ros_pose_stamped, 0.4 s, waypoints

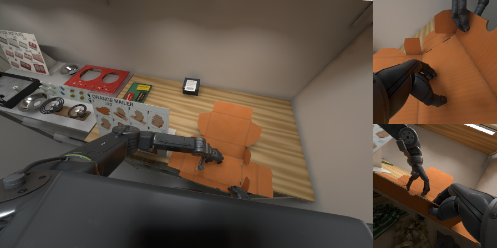R 193 -187 903, 52 32 -79, 85 -9 52, 0, tips 13 33 104, 17 42 104, 4 43 105, -10 42 102, -23 41 92. L 323 -107 875, -5 3 -100, -19 98 4, 51, tips 12 -7 104, 18 -70 105, 3 -72 104, -10 -72 102, -23 -74 92. Base. Head 8 58. Camera 118 9 1566, 53 8 -85, 14 -99 0
right_pose: {position: {x: 0.1934, y: -0.1873, z: 0.9031}, orientation: {x: 0.668, y: 0.670, z: 0.314, w: 0.074}}
right_gripper: {position: 0.0000}
right_thumb: {thumb_x: 0.0133, thumb_y: 0.0333, thumb_z: 0.1038}
right_index: {index_x: 0.0169, index_y: 0.0424, index_z: 0.1039}
right_middle: {middle_x: 0.0036, middle_y: 0.0426, middle_z: 0.1055}
right_ring: {ring_x: -0.0104, ring_y: 0.0425, ring_z: 0.1022}
right_little: {little_x: -0.0233, little_y: 0.0413, little_z: 0.0919}
left_pose: {position: {x: 0.3232, y: -0.1073, z: 0.8750}, orientation: {x: 0.093, y: -0.995, z: -0.016, w: 0.026}}
left_gripper: {position: 0.0514}
left_thumb: {thumb_x: 0.0124, thumb_y: -0.0069, thumb_z: 0.1044}
left_index: {index_x: 0.0178, index_y: -0.0700, index_z: 0.1046}
left_middle: {middle_x: 0.0032, middle_y: -0.0719, middle_z: 0.1035}
left_ring: {ring_x: -0.0104, ring_y: -0.0716, ring_z: 0.1019}
left_little: {little_x: -0.0230, little_y: -0.0738, little_z: 0.0917}
base: {forward: 0.0000, left: 0.0000, turn_left: 0.000}
head: {pan: 0.143, tilt: 1.011}

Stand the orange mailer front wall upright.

right_pose: {position: {x: 0.1922, y: -0.1878, z: 0.9031}, orientation: {x: 0.672, y: 0.667, z: 0.314, w: 0.072}}
right_thumb: {thumb_x: 0.0201, thumb_y: 0.0747, thumb_z: 0.0730}
right_index: {index_x: 0.0158, index_y: 0.0214, index_z: 0.0919}
right_middle: {middle_x: 0.0045, middle_y: 0.0280, middle_z: 0.0968}
right_ring: {ring_x: -0.0093, ring_y: 0.0356, ring_z: 0.0992}
right_little: {little_x: -0.0219, little_y: 0.0384, little_z: 0.0908}
left_pose: {position: {x: 0.3220, y: -0.1039, z: 0.8760}, orientation: {x: 0.094, y: -0.995, z: -0.031, w: 0.029}}
left_gripper: {position: 0.0516}
left_thumb: {thumb_x: 0.0128, thumb_y: -0.0077, thumb_z: 0.1044}
left_index: {index_x: 0.0177, index_y: -0.0727, index_z: 0.1060}
left_middle: {middle_x: 0.0031, middle_y: -0.0699, middle_z: 0.1065}
left_ring: {ring_x: -0.0105, ring_y: -0.0725, ring_z: 0.1019}
left_little: {little_x: -0.0229, little_y: -0.0744, little_z: 0.0918}
base: {forward: -0.0002, left: -0.0001, turn_left: 0.000}
